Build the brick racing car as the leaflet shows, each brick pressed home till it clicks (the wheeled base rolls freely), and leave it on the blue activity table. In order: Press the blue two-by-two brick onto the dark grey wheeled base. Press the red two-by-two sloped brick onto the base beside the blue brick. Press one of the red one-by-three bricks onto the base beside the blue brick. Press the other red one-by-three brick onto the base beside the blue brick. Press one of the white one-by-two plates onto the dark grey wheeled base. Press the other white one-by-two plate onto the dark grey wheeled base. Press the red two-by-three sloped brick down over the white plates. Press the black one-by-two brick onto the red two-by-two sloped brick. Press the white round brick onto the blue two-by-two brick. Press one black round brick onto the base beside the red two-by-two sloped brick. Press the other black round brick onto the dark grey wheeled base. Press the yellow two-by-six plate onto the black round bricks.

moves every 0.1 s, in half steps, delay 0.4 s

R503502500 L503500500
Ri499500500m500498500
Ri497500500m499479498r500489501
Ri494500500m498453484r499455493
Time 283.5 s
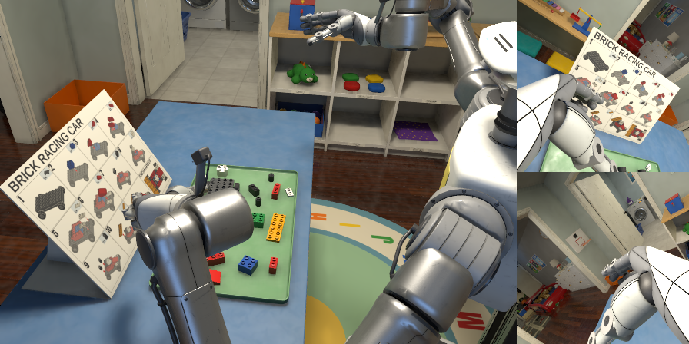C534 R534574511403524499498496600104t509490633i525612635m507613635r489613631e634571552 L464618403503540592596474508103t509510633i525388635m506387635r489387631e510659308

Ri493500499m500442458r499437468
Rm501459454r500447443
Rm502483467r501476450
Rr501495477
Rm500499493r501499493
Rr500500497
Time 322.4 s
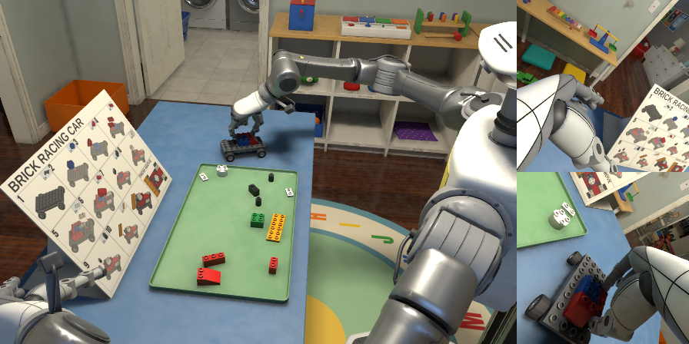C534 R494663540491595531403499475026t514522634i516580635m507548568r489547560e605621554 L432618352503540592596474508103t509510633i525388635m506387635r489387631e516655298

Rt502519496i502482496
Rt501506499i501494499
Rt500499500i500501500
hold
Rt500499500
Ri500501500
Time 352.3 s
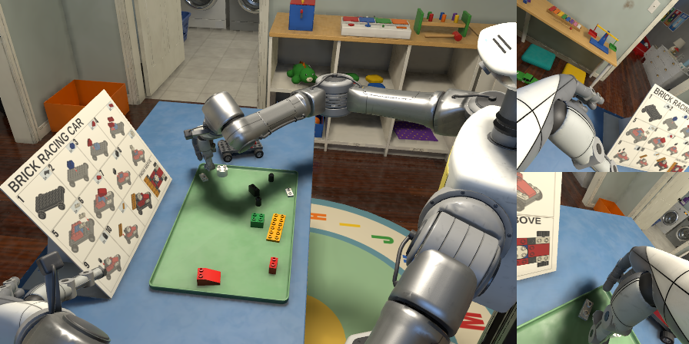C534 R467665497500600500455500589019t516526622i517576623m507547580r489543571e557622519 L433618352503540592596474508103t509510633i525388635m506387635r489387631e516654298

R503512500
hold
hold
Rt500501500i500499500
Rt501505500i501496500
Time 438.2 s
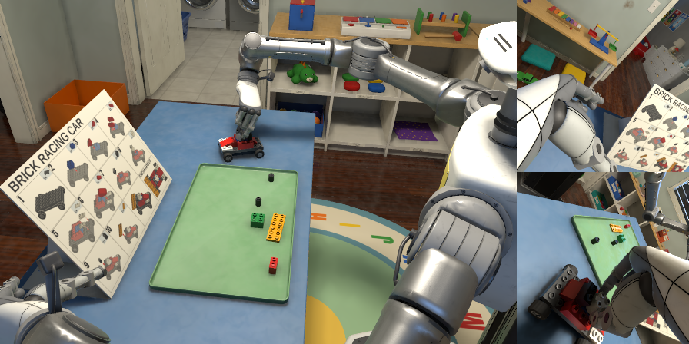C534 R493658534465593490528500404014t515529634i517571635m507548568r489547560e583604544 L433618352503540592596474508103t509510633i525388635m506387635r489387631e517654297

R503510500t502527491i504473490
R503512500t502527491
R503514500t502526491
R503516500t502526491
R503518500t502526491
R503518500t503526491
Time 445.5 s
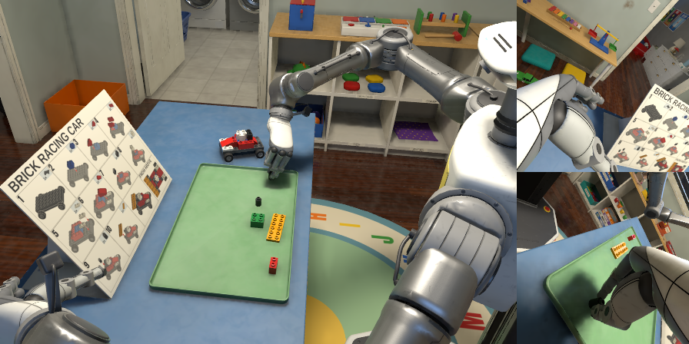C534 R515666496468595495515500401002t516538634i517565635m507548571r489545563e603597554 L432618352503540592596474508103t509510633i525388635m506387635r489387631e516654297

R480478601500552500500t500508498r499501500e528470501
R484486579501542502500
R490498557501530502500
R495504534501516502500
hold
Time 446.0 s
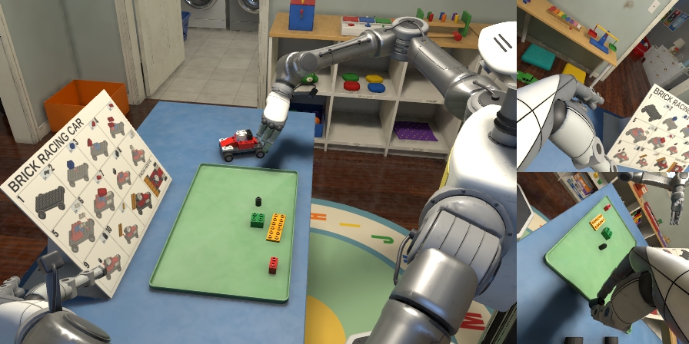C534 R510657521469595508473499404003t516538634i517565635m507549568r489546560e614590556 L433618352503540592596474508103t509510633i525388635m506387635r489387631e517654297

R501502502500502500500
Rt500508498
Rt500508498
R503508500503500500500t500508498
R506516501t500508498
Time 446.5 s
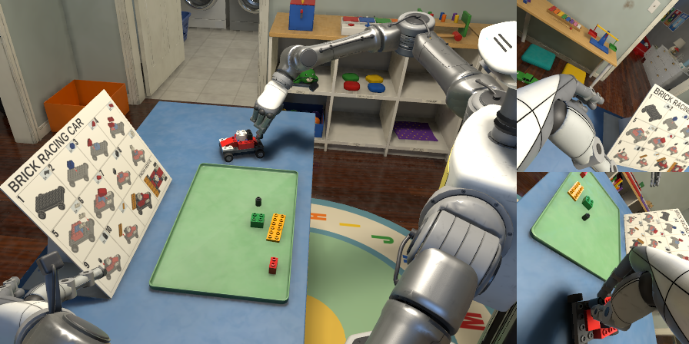C534 R507656531470595513456499410003t516538634i517565635m507549568r488546560e616589556 L433618352503540592596474508103t509510633i525388635m506387635r489387631e516654297

R507520500t500508498
R506522501500498500500t500508498
R503520500t500508497
R502518499t500508497
R502514499t500508497
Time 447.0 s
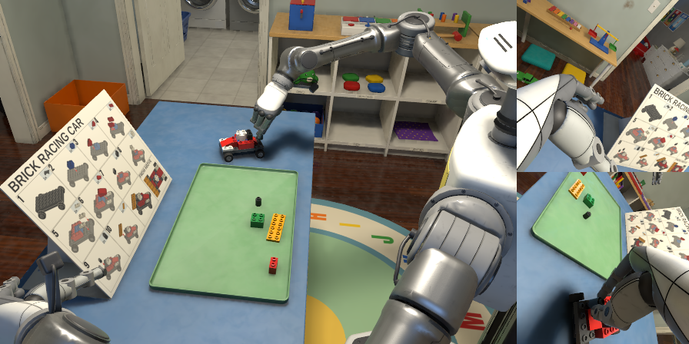C534 R508658531471595514456500410003t516538634i517565635m507549568r488546560e616590556 L433618352503540592596474508103t509510633i525388635m506387635r489387631e516654297

R503512500t500508498
R503508500t500508498
Rt500508498
Rt500508498
Rt500508498
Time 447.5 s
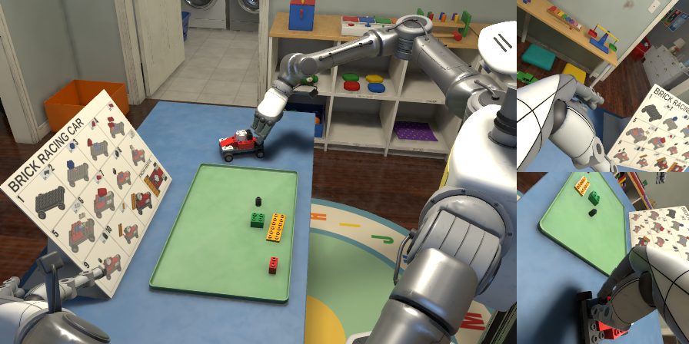C534 R508662531471595514456500410003t516538634i517565635m507549568r488546560e615592556 L433618352503540592596474508103t509510633i525388635m506387635r489387631e517654297

Rt500508498
Rt500508498
Rt500508498
R503502500t500508498
R503498500t500508498
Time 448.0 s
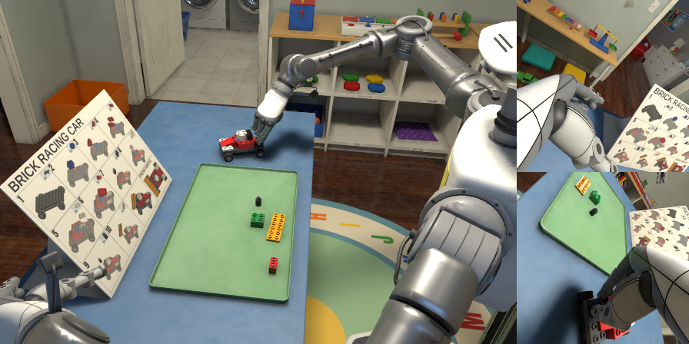C534 R508662531470594514456500410003t516538634i517565635m507549568r488546560e615592556 L433618352503540592596474508103t509510633i525388635m506387635r489387631e516654297

R503496500t500508497
R502496499t500508497
Rt500507498
R502504499t500507498
R503508500t500507498
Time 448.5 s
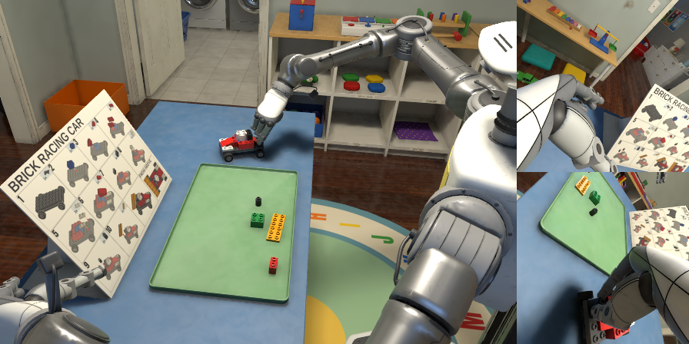C534 R508662531471595514456500410003t516538634i517565636m507549568r488546560e615592556 L432618352503540592596474508103t509510633i525388635m506387635r489387631e516654297

R503508500t500508498
Rt500508498
R503504500t500508498
Rt500508498
Rt500507498
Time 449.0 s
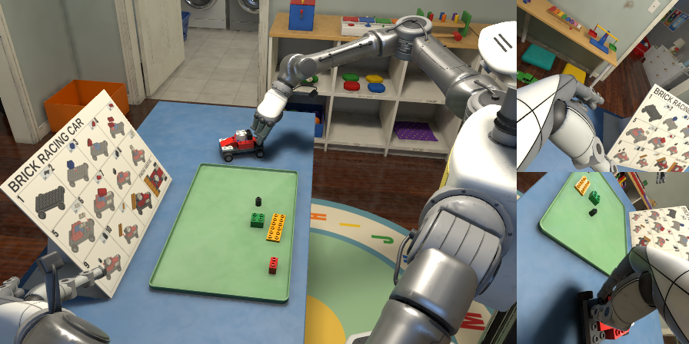C534 R508662531471595514456500410003t516538634i517565635m507549568r488546560e615593556 L433618352503540592596474508103t509510633i525388635m506387635r489387631e516654297

Rt500507498
R503506500t500510497i502489496
R503510500t500510497
R503512500t500511497i502488496e493496498
R501510502t500511497i502489497
R503508500t500511497
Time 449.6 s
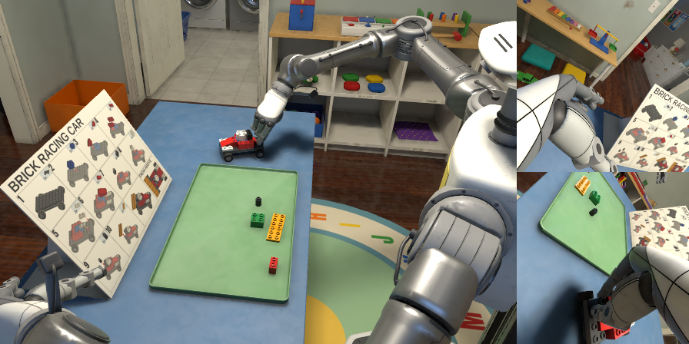C534 R508663531471594514456500410002t516538634i517565635m507549568r488546560e615593556 L433618352503540592596474508103t509510633i525388635m506387635r489387631e516654297

R503510500t500511497
R503506500t500511497
R503504500t500511497
R503502500t500512496
Rt500512496
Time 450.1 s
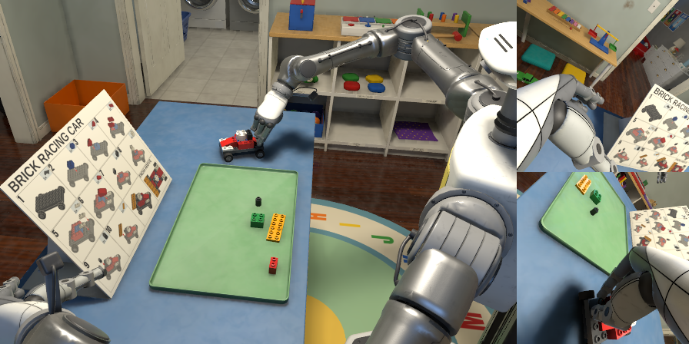C534 R508663531470594514456500410003t516537634i517564635m507549568r488546560e615592556 L433618352503540592596474508103t509510633i525388635m506387635r489387631e516654297

Rt500512496
Rt500511497
Rt500511497
Rt500511497
Rt500505499i500495499
Rt500501500i500501500
Rt500499500
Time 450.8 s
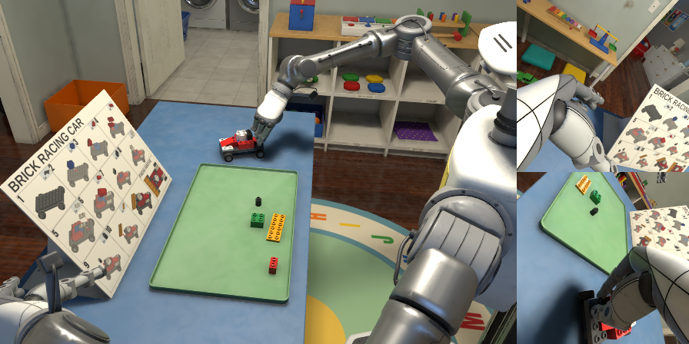C534 R508663531471595514456500410003t516537634i517564635m507549568r488546560e615592556 L433618352503540592596474508103t509510633i525388635m506387635r489387631e516654297

Ri500501500
Rt500499500
Rt500499500i500501500
Rt499495499i500505499m500500501r500499501
Ri499505500m500499505r500498505
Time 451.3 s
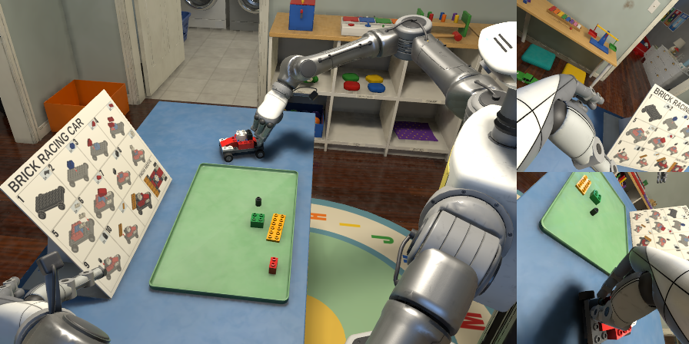C534 R508663531471595514456500410005t516536635i517566636m507549568r488546560e615592556 L433618352503540592596474508103t509510633i525388635m506387635r489387631e516654297

Rt499496500i499503500m500499504r501499506
Rm500499508r501499506
Rm500500505r500499506
Rm500500505
Rr500499503
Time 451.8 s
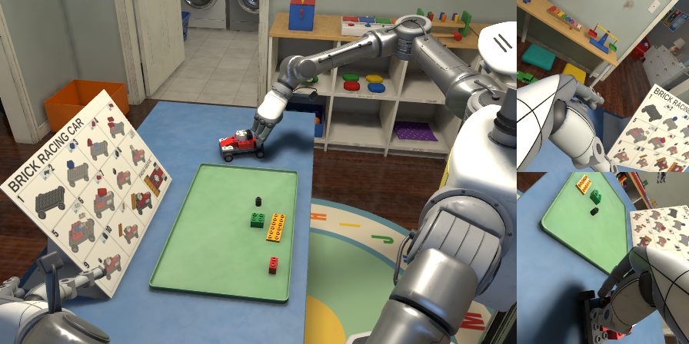C534 R508663531471595514456500410012t515531634i517571636m507547571r489545565e615592556 L433618352503540592596474508103t509510633i525388635m506387635r489387631e516654297

Rm499500502
Rm499500502
R502488499m500500502
R501470494m500500502
R502464469500504500500t500499500i500501500
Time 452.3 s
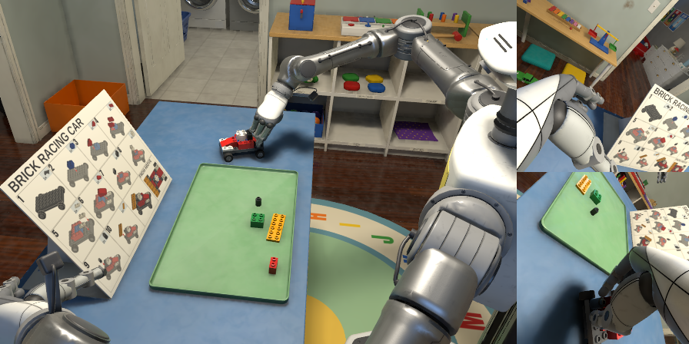C534 R508663531471595514456500410012t515530634i516571635m507547578r489543571e615592556 L433618352503540592596474508103t509510633i525388635m506387635r489387631e516654297

R501472434500510500500
R499488404500514500500e478454484
R497500388501516502500
R498508380501518502500
R500510376498516501500
R502510377498516501500
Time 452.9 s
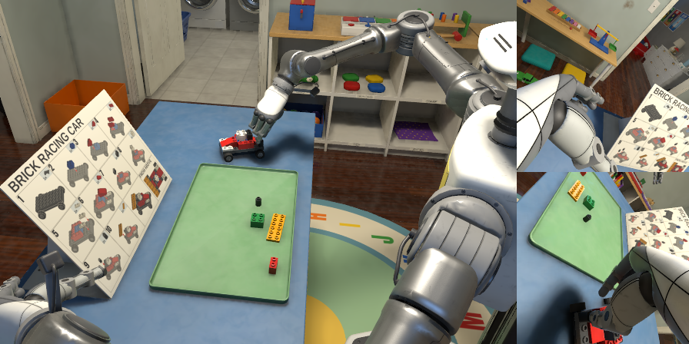C534 R507657519472595516451500413014t515529634i517572636m507547580r489543571e613585554 L433618352503540592596474508103t509510633i525388635m506387635r489387631e517654297

R500512378498516501500
R497510385500516503500
R499508397500516503500
R499506414498512504500
R501506437498508501500
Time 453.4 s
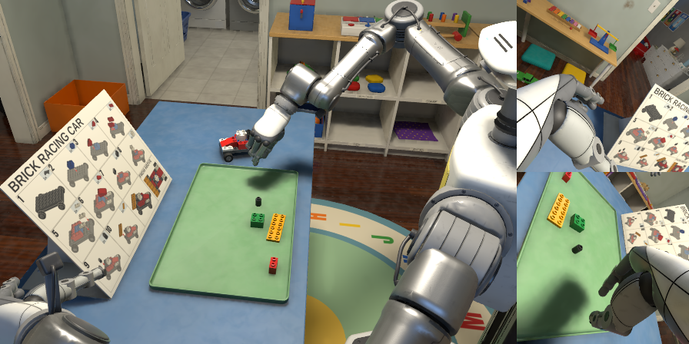C534 R507658491475595521439501421014t515529634i517572636m507547580r489543571e600585550 L433618352503540592596474508103t509510633i525388635m506387635r489387631e516654297

R503504463498506501500
hold
R502502499
hold
hold
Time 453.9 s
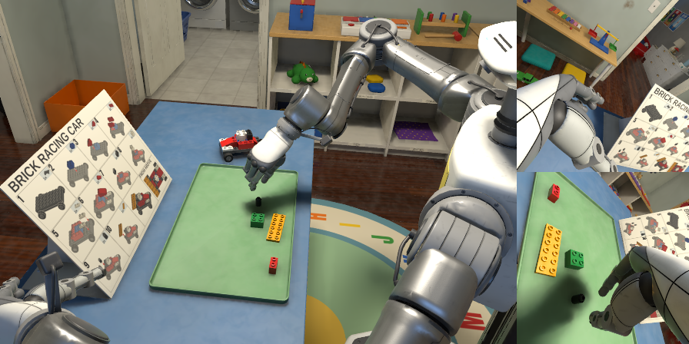C534 R506660468477594523430500428014t515529634i517572636m507547580r489543571e586593545 L432618352503540592596474508103t509510633i525388635m506387635r489387631e516654297

hold
R503512500500510500500
R503522500500522500500
R502534499500522500500
R503542498500516500500
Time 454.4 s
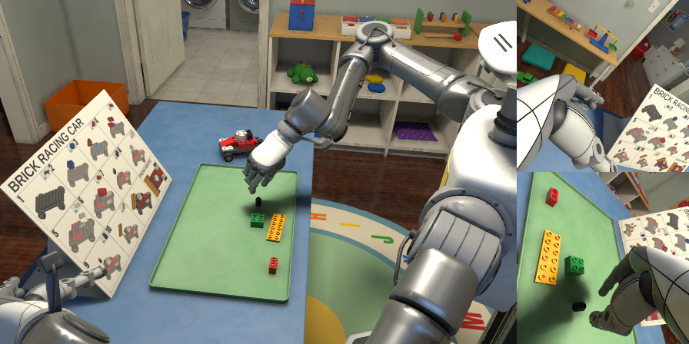C534 R506660467476594523430500429014t515529634i517572636m507547580r489543571e585594545 L433618352503540592596474508103t509510633i525388635m506387635r489387631e517654297

R503538500
R503530500501504502500
R503518500
hold
hold
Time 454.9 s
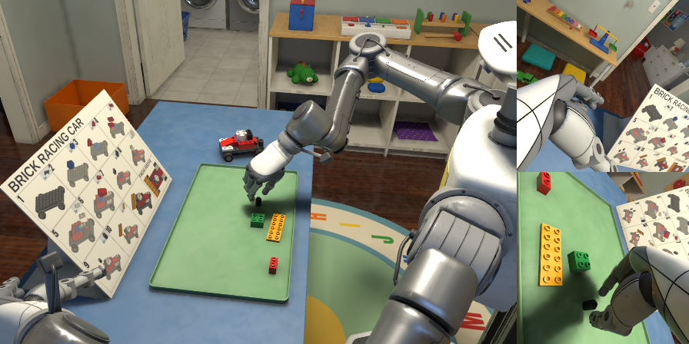C534 R506669467480594526420500440014t515529634i517572636m507547580r489543571e582603544 L432618352503540592596474508103t509510633i525388635m506387635r489387631e516654297

R503500500t501503500i500498500
Rt501506500i500495500
Ri500495500
Rt501505500i500495500
Rt501505500i501494500
hold
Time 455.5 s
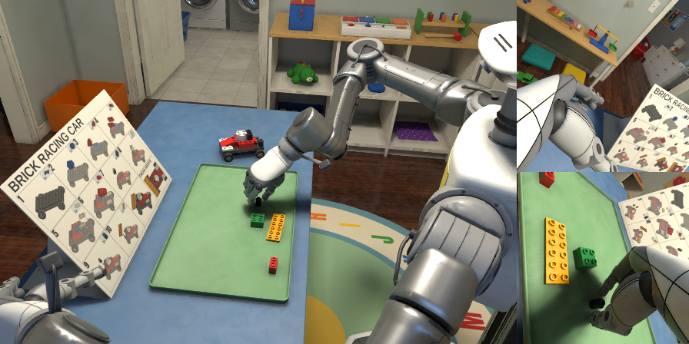C534 R506670467480594527420500440009t516533634i517569636m507547580r489543571e582605543 L433618352503540592596474508103t509510633i525388635m506387635r489387631e517654297

Rt500501499i500498499
Rt500506498i500494498m500500499r500500499
Rt501509497i501491497m500500496r500500497
Rt501509497
Rt501509497m500500497r500500497
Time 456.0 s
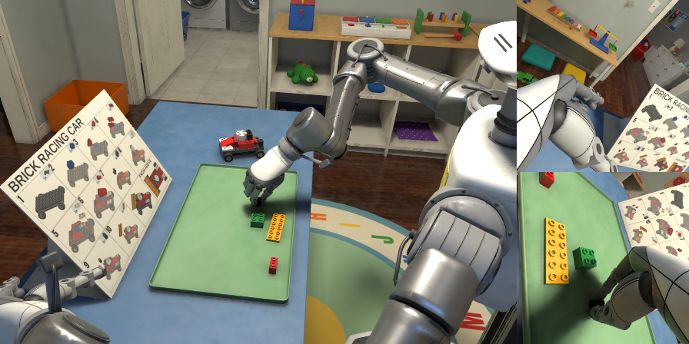C534 R506670467480594527420500440004t516536635i517565636m507547580r489543571e582605543 L433618352503540592596474508103t509510633i525388635m506387635r489387631e517654297

Rt501509498m500500497r500500497
Rt501509498m500500497r500500497
R503498500t501509498m500500497r500500497
R502482503t501509497m500500497r500501497
R501464512500504500500
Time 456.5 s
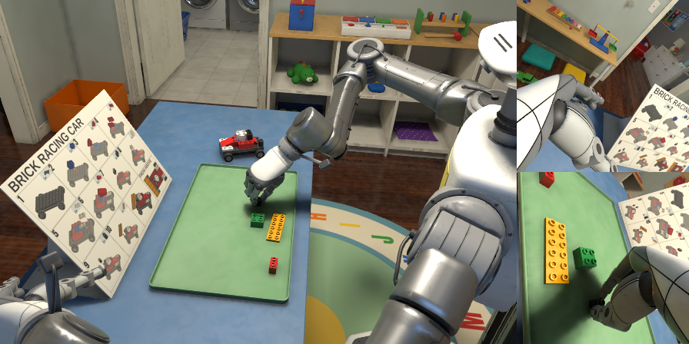C534 R506670467480594527420500440002t516537634i517564636m507547575r489543566e582605543 L433618352503540592596474508103t509510633i525388635m506387635r489387631e517654297

R501454542500518500500t501508497m500500497r500501497e520450507
R500456577500534500500
R498464606500546500500t500508498m500500497r500501498
R497472621500554500500
R496474627500556500500
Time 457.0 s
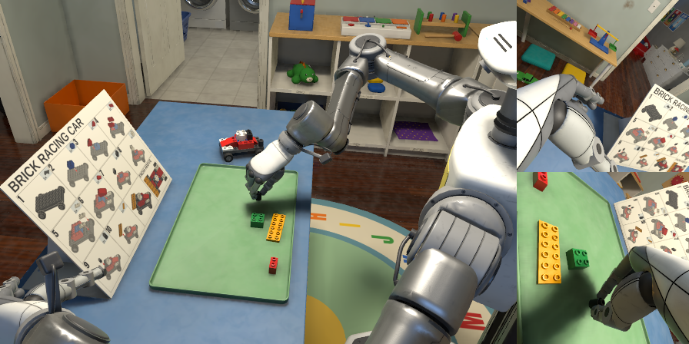C534 R506664471481594528417500445002t516537634i517564636m507547571r489544563e584600545 L432618352503540592596474508103t509510633i525388635m506387635r489387631e516654297

R495474628502556499500t501509498m500501499r500502499e537470513
R496474627502556499500e532468509
R496474630503558500500
R496474630503556500500
R496476630503556500500
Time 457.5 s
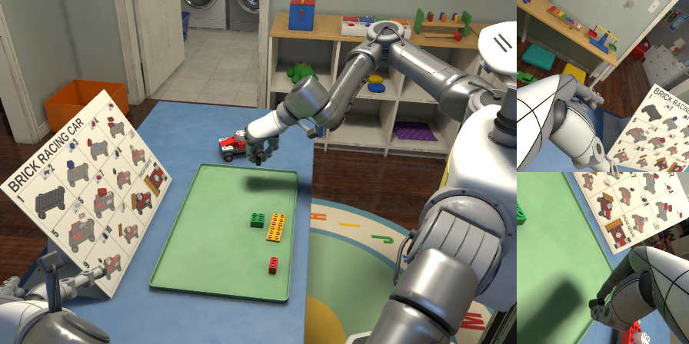C534 R505655505498595532400500493003t516537634i517564636m507548568r489546560e596593550 L433618352503540592596474508103t509510633i525388635m506387635r489387631e516654297

R498490618503552500500e502492499
R499508600503544500500e493500498
R499528563503526500500
R501542524503510500500
R501532504
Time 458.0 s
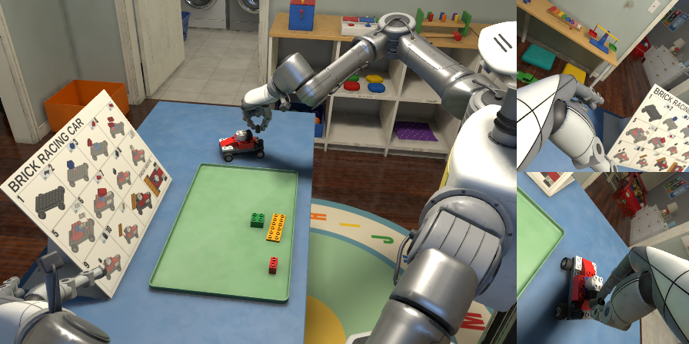C534 R505650535512595530407500536003t516537634i517564636m507549568r489547560e601589552 L433618352503540592596474508103t509510633i525388635m506387635r489387631e516654297

R503514500
R503502500500500500500
hold
hold
R502512499500504500500
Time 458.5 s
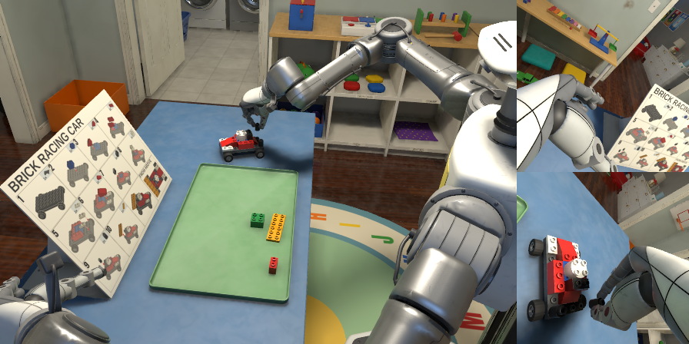C534 R504656543516594530412500547003t516537634i517564636m507549568r489547560e600593552 L432618352503540592596474508103t509510633i525388635m506387635r489387631e517654297

R500520497501508502500
R500524500501508502500
R500522500500506500500
R502520499
R503516500
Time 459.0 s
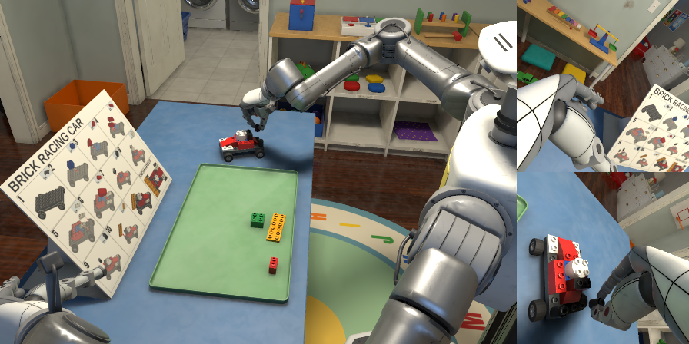C534 R504658542517594529414500551003t516537634i517564636m507549568r489547560e599594552 L433618352503540592596474508103t509510633i525388635m506387635r489387631e517654297

R503514500
R503510500
R503506500
hold
hold
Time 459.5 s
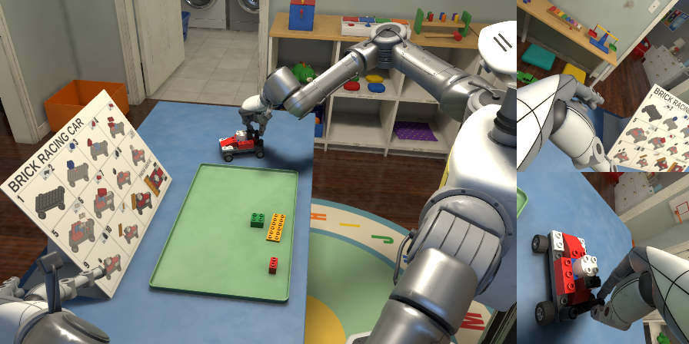C534 R504662542518594529415500552003t516537634i517564636m507549568r489547560e598597551 L433618352503540592596474508103t509510633i525388635m506387635r489387631e517654297

hold
R504508502t501511497i502489497
R504512502t501511496i502489496
R504512502t501511496
R503510500t501511496
Rt501511497
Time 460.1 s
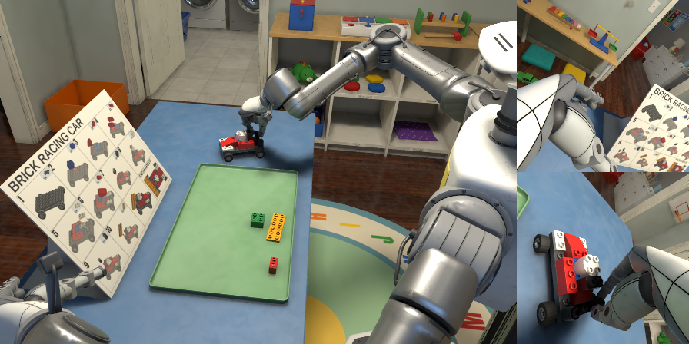C534 R504662542517594529415500552003t516537634i517564636m507549568r489547560e598597551 L433618352503540592596474508103t509510633i525388635m506387635r489387631e517654297

hold
R503504500
R503502500
R503502500
hold
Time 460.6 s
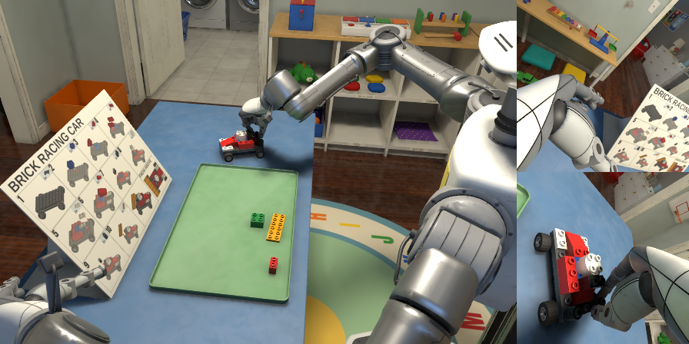C534 R504663542517594529415500552003t516537634i517564635m507549568r489547560e597598551 L433618352503540592596474508103t509510633i525388635m506387635r489387631e517654297

hold
hold
R503506500
R503508500
R503510500
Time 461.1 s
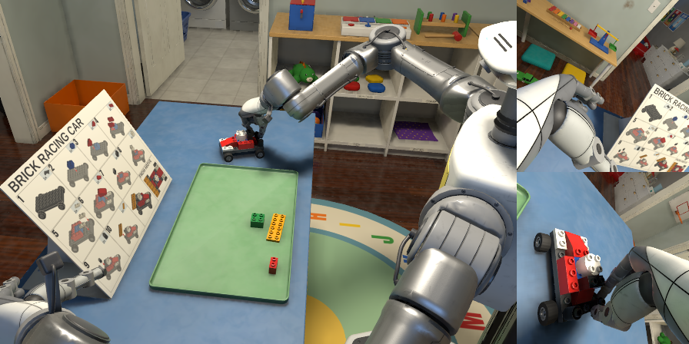C534 R504663542517594529415500552003t516537634i518564635m507549568r489547560e597598551 L433618352503540592596474508103t509510633i525388635m506387635r489387631e517654297

hold
hold
R504506502
R504502502
R503500500
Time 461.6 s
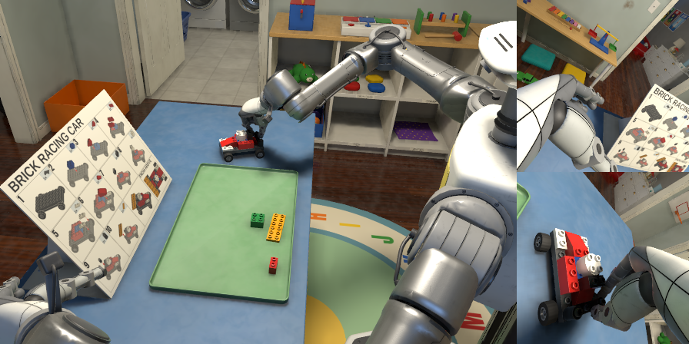C534 R504663542517594529415500552003t516537634i517564635m507549568r489547560e597598551 L433618352503540592596474508103t509510633i525388635m506387635r489387631e517654297

hold
R503502500
hold
Rt501509498i501492498
Rt500503499i500497499
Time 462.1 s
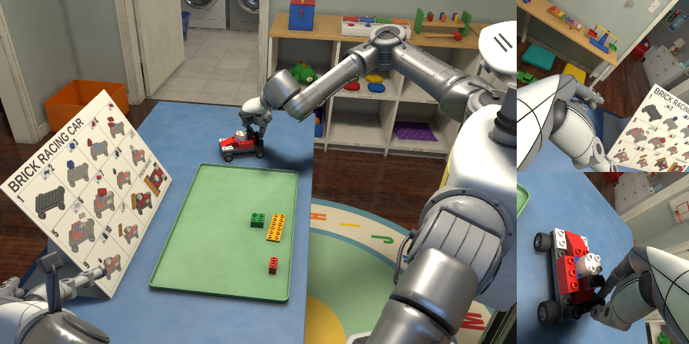C534 R504663542518594529415500552003t516537634i518564635m507549568r489547560e598598551 L432618352503540592596474508103t509510633i525388635m506387635r489387631e517654297

Rt500499500i500501500
hold
Rt500499500i500501500
Rt500499500
Rt500497500i500503500
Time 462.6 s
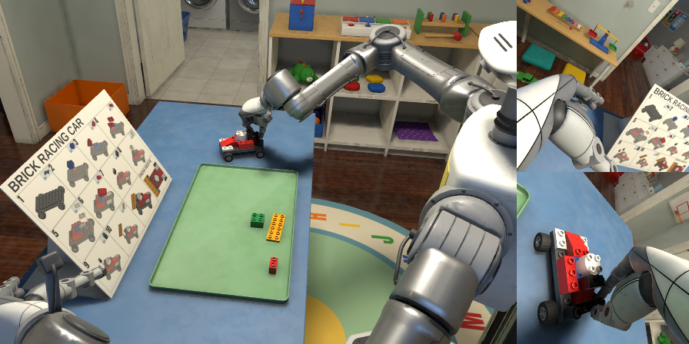C534 R504663542518594529415500552004t516536634i517565635m507549568r489547560e598598551 L433618352503540592596474508103t509510633i525388635m506387635r489387631e517654297

Ri500504500
hold
Rt500498500m500499503r500498503
Ri499500500m500498507r500498505
Ri499500500m500498508r500499506
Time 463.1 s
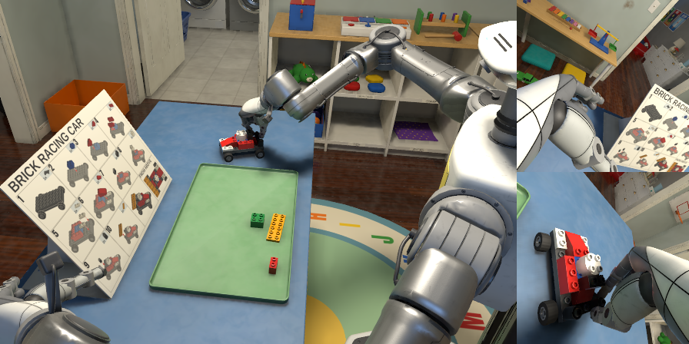C534 R504663542518594529415500552008t516534634i517567635m507549568r489547560e598598551 L433618352503540592596474508103t509510633i525388635m506387635r489387631e517654297

Rm500500505r500499506
Rm500500502r500499506
Rm500500502r500498505
Rm500500502r500499503
R500500500499500496500m500500502e491488494
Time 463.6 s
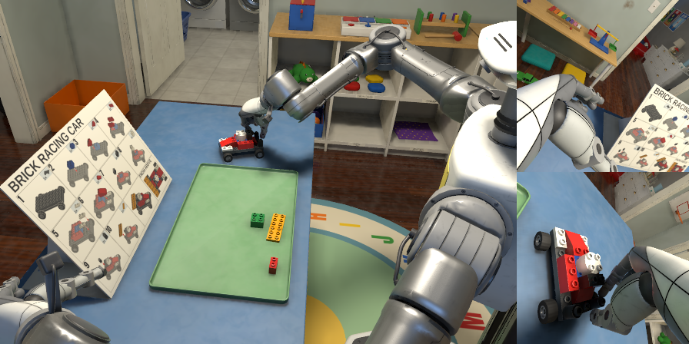C534 R504663542518594529415500552010t515532634i517570635m507546576r489545566e598598551 L433618352503540592596474508103t509510633i525388635m506387635r489387631e517654297

R500500500498500491500m500500502
R497498500500500490500m500500502
R497498500500500490500
Rm499501501
hold
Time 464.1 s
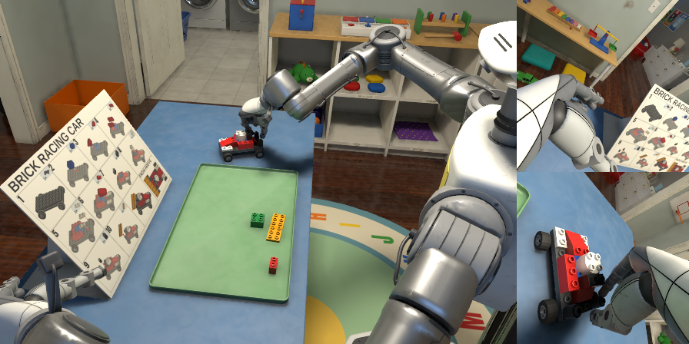C534 R504663542521594528415503552010t515532634i517570635m507546578r489543571e596596551 L433618352503540592596474508103t509510633i525388635m506387635r489387631e517654297

hold
Rt501503500i500497500
Rt501505500i500495500
hold
R503502500t501504500i501495500
Rt501504500i501495500
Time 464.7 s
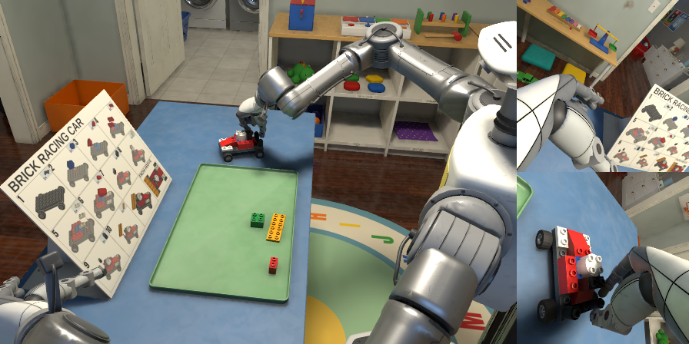C534 R503663542525593528415507552010t515532634i517570635m506547580r489543571e594596549 L433618352503540592596474508103t509510633i525388635m506387635r489387631e517654297

Rt500503499i500496499
Rt501507497i501493497m500500497r500500497
Rt501508497i501492497
Rt501509497i501491497m501500497r500500497
Rt501509498i501492498m500500497r500500497
